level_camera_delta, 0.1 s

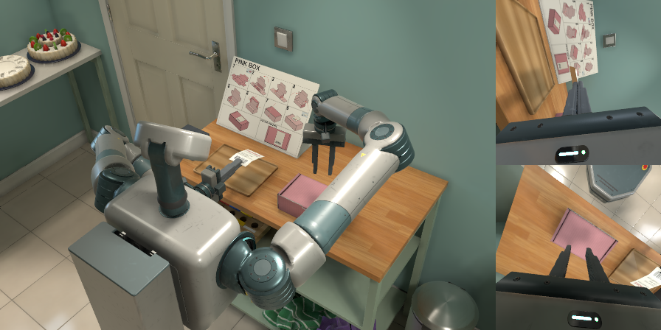R 188 1108 1282, 0 100 0, -97 0 24, 37. L -96 1169 1405, 61 1 79, 0 -100 0, 0. Base. Camera 1301, -3 64 77, 100 5 0

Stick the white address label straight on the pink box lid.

R506499509500526500500 L563499455500500500499 B500500500
